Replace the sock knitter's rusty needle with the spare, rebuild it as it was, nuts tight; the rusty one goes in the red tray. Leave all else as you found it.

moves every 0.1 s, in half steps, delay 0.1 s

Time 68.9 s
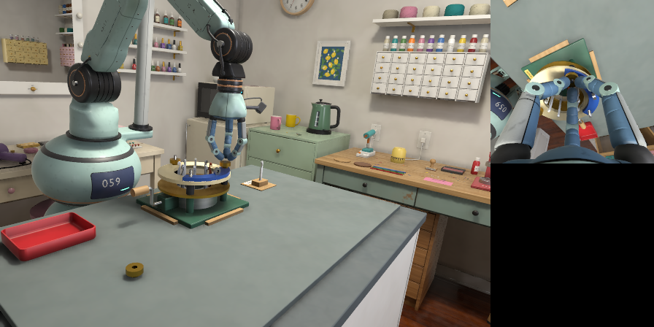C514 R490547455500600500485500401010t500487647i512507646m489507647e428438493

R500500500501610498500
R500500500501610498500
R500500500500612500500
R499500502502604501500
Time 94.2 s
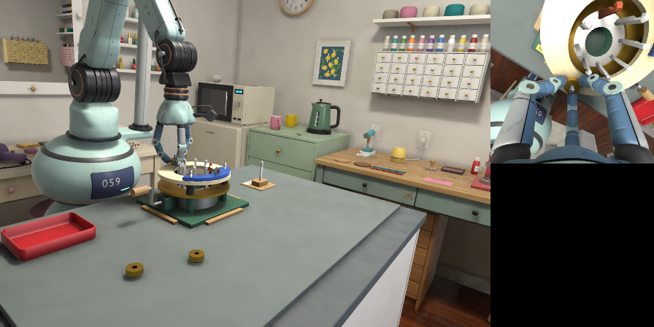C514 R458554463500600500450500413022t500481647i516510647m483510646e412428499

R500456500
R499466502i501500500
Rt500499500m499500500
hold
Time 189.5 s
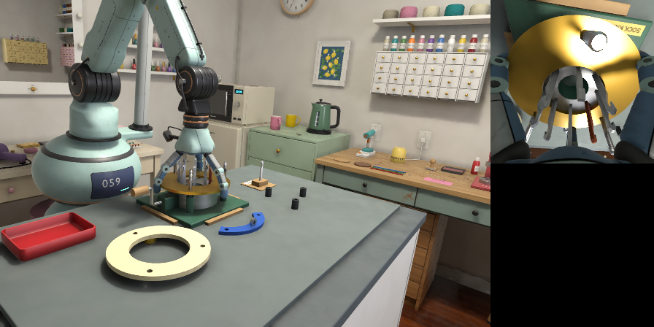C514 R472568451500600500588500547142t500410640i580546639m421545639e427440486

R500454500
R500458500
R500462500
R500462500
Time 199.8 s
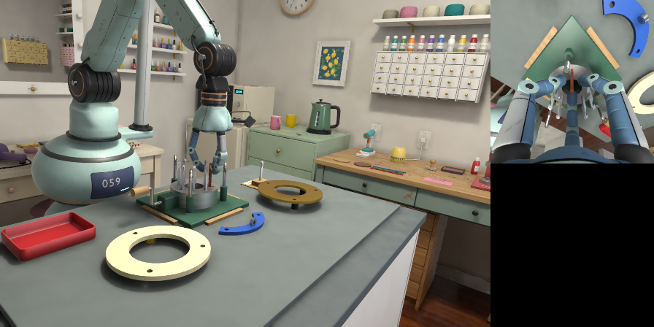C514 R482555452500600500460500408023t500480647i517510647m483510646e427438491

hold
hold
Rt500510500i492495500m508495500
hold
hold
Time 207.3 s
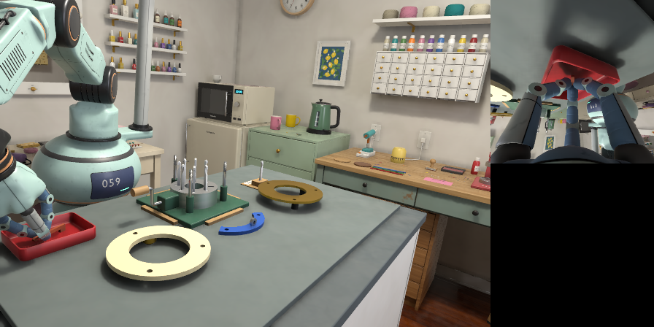C514 R413573391510587549424475560002t500490646i508506646m494504645e397479437

Ri501497500
Rt500490500i507503500m490505502
Rt500488497i510506499
Rt500487497i509507499m493504500
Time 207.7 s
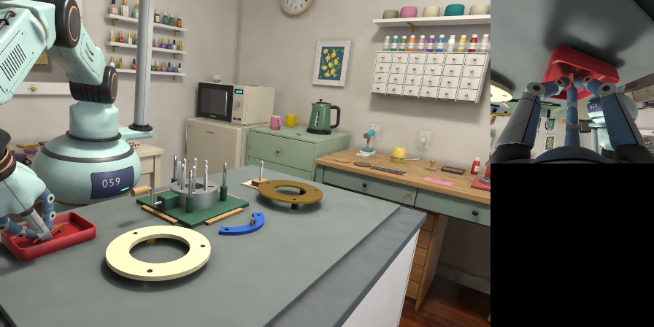C514 R413573391510587549424475560012t500484647i512507646m488507647e397480437

Rt500496500i504503500
Rt500502501i500500501
Rt500507502
Rt500504501
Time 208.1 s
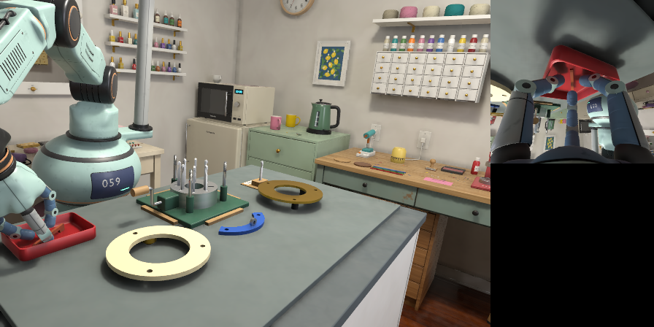C514 R413573391510587549424475560024t500479646i518511647m483509646e397479437

Ri499499500
Rt500499500
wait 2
R500482500493500501500t500499500i501500500
R503462503483494499500
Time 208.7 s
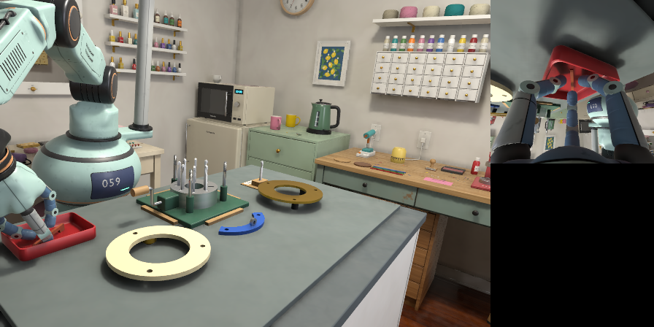C514 R413573391510587548424475560022t500481647i516510647m483510646e397479437

R511438514476460485500
R522424523474420470500
R539424540473400468500
R555432558473394468500
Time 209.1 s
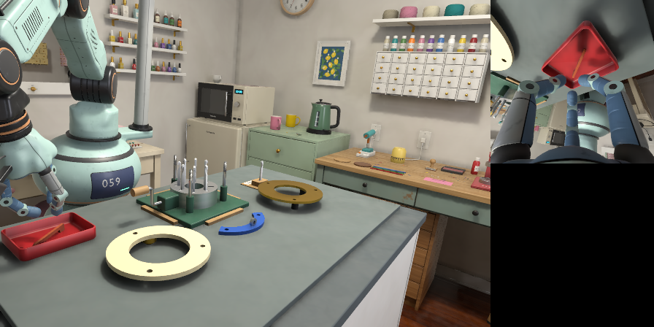C514 R417559394507593535404496529023t500480647i517510647m483510646e399463446

R567448570474394470500
R572458577476392476500
R572470577478392481500
R574476578477390483500
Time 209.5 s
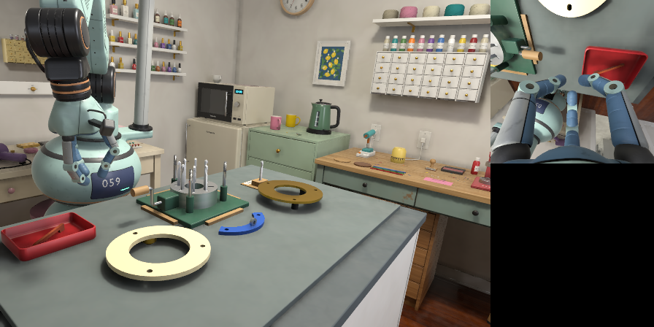C514 R431549409504598521414514451023t500480647i517510647m483510646e405444464

R576480579477388487500
R575484581480390491500
R577488582482390496500
R577492582483390499500
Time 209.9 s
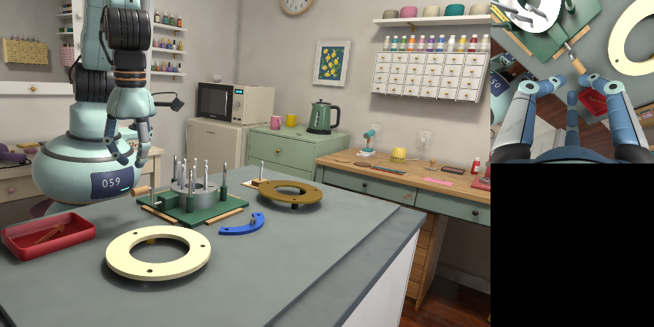C514 R446545426501600506480506402023t500480647i517510647m483510646e409434481

R578494580489390499500
R576496579498390499500
R574500578501390498500
R574502578503392499500
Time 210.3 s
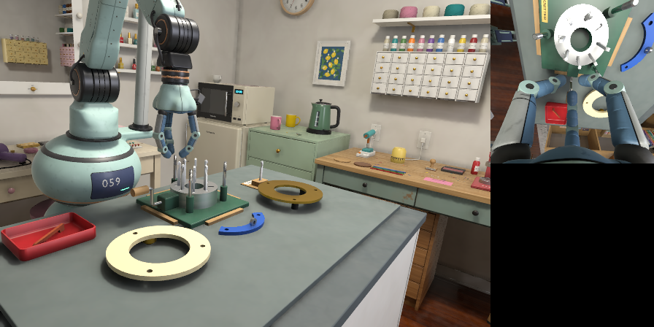C514 R463544444499600499559500419023t500480647i517510647m483510646e413431492

R574502578502392501500
R576504579500390500500
R574506578501390498500
R576508579503390499500
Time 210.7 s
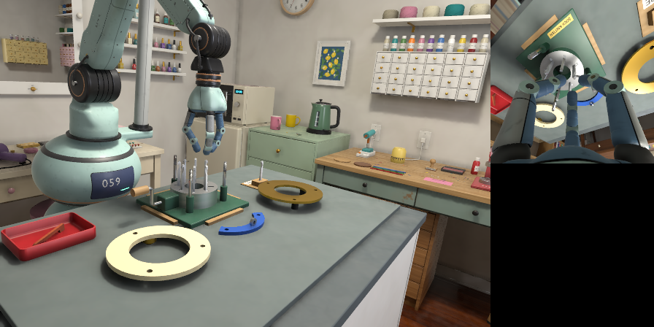C514 R479545461499600499599501489023t500480647i517510647m483510646e419431498

R576510579502390501500
R574512578500390500500
R574512578501390498500
R572514577501392498500
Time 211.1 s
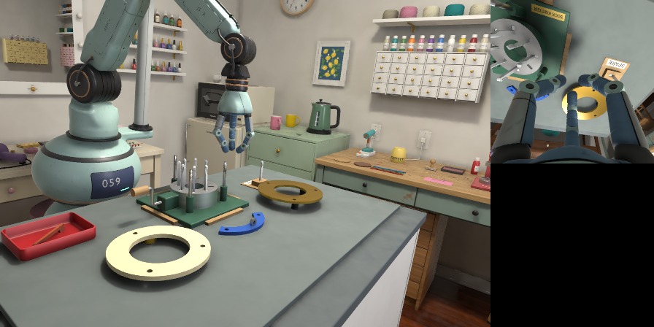C514 R495547478499600499575501566023t500480647i517510647m483510646e428435502

R572518577501390498500
R570520574500390500500
R561524563500390500500
R546526548503398499500
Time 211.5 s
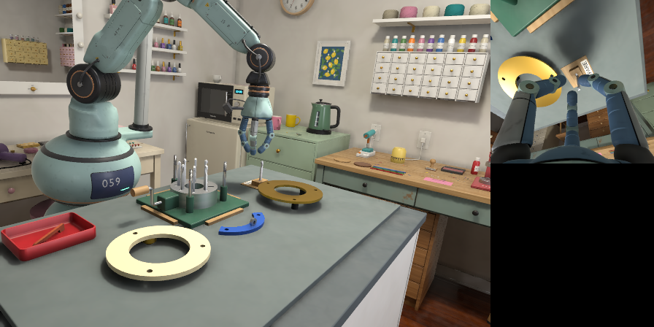C514 R511551494499600499504501600023t500480647i517510647m483510646e438440507

R524516524503434499500
R507506508501474498500
hold
hold
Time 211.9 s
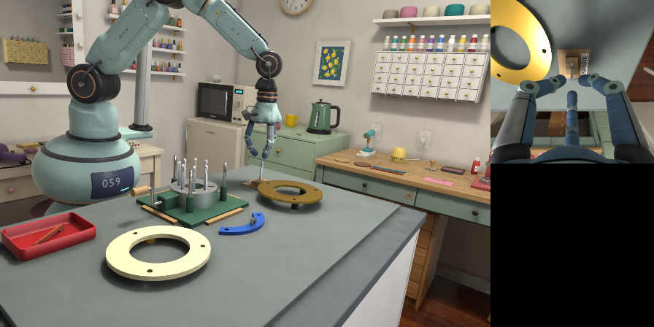C514 R515554499500600500464500593023t500480647i517510647m483510646e444444509

hold
R503512499
R504526502
R504538502
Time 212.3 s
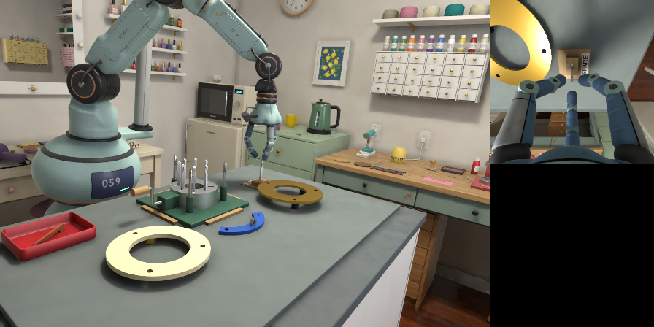C514 R516556499500600500464500593023t500480647i517510647m483510646e444445509

R502542501
R500532500
R500516500
hold
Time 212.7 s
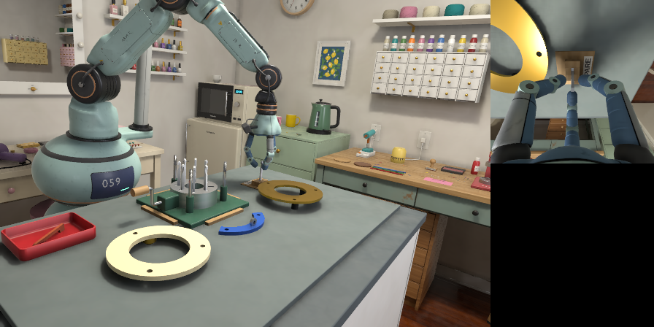C514 R516563499500600500464500593023t500480647i517510647m483510646e448448508

R500502500
hold
hold
Rt500510500i491495500m508495500
hold
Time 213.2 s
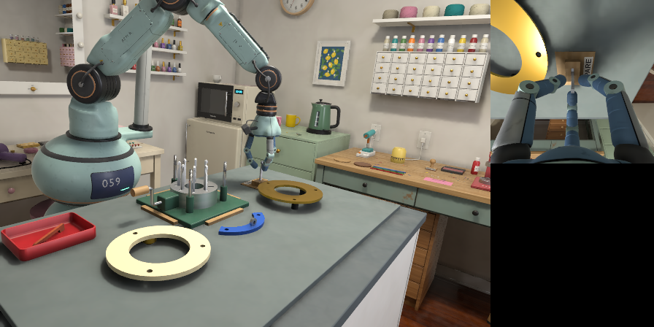C514 R516563499500600500464500593022t500481647i517510647m484509646e448448508

hold
hold
hold
Rt500502499i498498499m502500500
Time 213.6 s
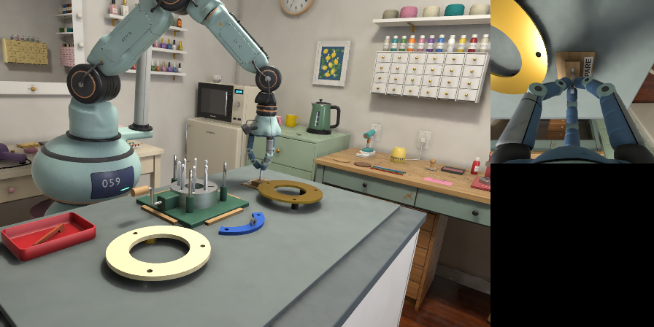C514 R516563499500600500464500593005t500489647i510506647m490505647e448448508

Ri497498499
Rt500503498i496497498m503499500
Rm503498499
Rt500503498i495497497m504498498
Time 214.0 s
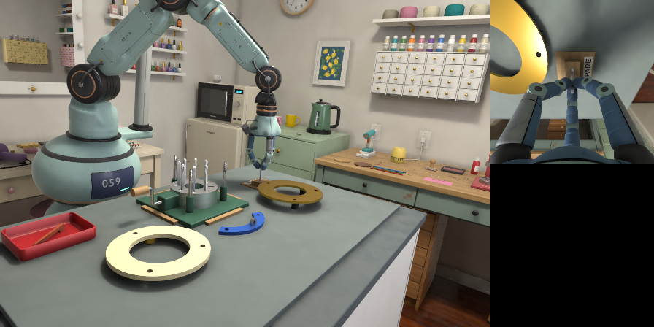C514 R516563499500600500464500593004t500490647i509505647m491505647e448448508

hold
hold
R500494500
R500488500
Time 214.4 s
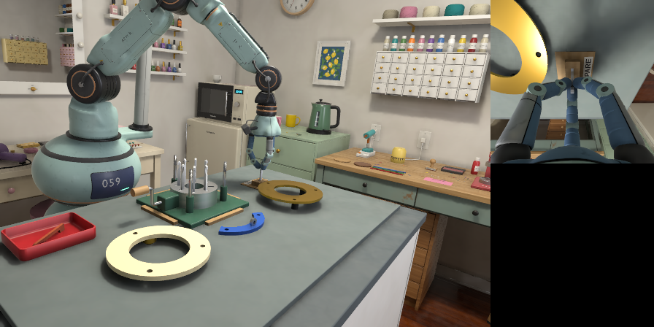C514 R516563499500600500464500593003t500490646i509505647m492505647e448448508

R500480500
R500476500
R500474500
R500474500
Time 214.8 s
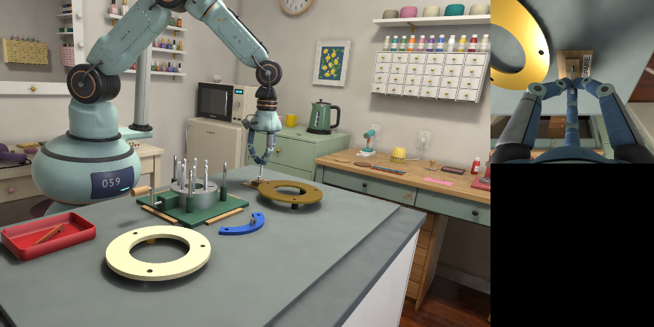C514 R516559499500600500464500593003t500490646i509505647m492505647e446447509

R500482500
hold
hold
hold
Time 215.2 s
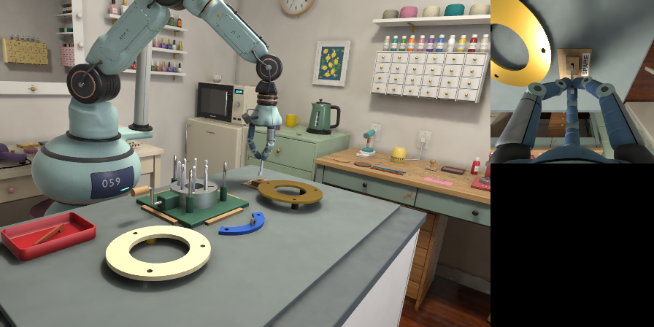C514 R516556499500600500464500593003t500490646i509505647m492505647e445445509

R496480494500544500500
R491462487500588500500
R480454476500602500500
R472456465500604500500
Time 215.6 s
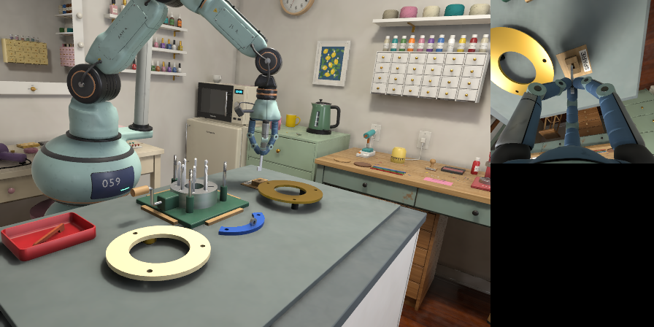C514 R515551497500600500505500600003t500490646i509505647m492505647e443443509

R467460456499608502500
R466464454499606502500
R465468451499606502500
R463470450499608502500
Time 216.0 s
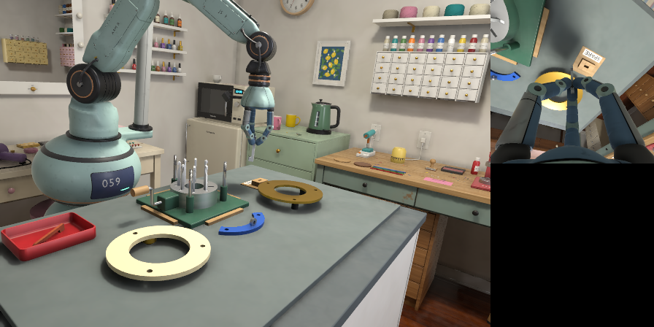C514 R508542488500600499575501566003t500490646i509505647m492505647e435438506

R463474450497604501500
R462476449497606501500
R463478450497604501500
R462478448497606501500
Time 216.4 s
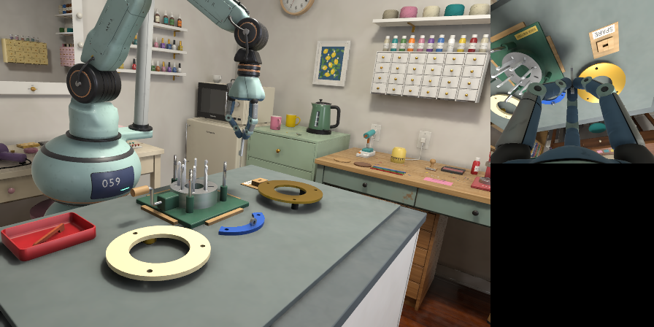C514 R500537477498600499600502494003t500490646i509505647m492505647e429435504

R461480447497608501500
R461484447496608500500
R461486447496604500500
R461488447496606500500
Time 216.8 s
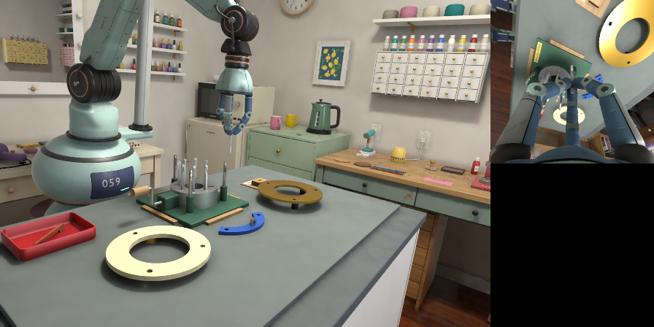C514 R491533466497600498566500425003t500490646i509505647m492505647e424433501

R462492449496608498500
R466498454495606497500
R473506463495606497500
R480516476496598498500
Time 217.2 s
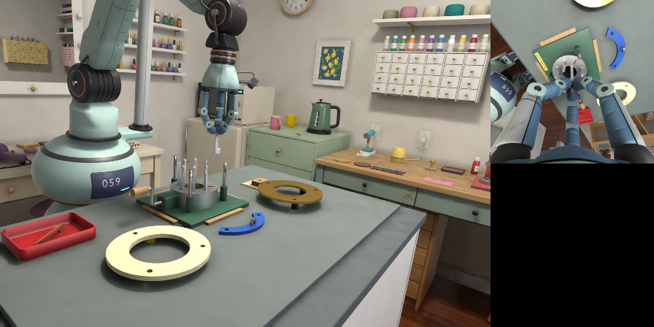C514 R483532455496600497491497400003t500490646i509505647m492505647e420432498

R491530487498560499500
R498544495498522499500
R500550500
R499548502
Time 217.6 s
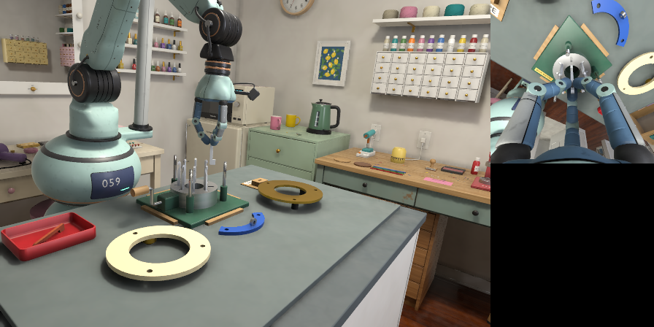C514 R482539452496600497455496411003t500490646i509505647m492505647e421433496

R500548500
R500544500
R500528500
hold
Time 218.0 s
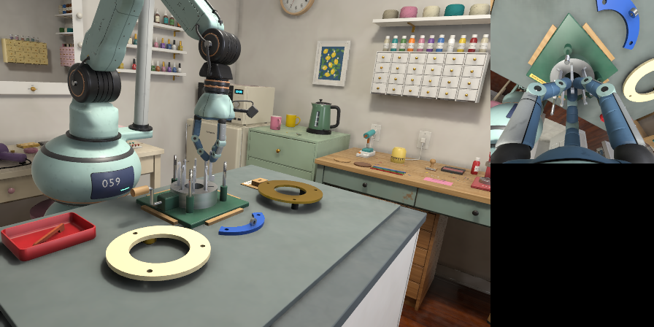C514 R481549452496600497456496411003t500490646i509505647m492505647e425436493

R500502500
hold
hold
hold
R500504500502502501500
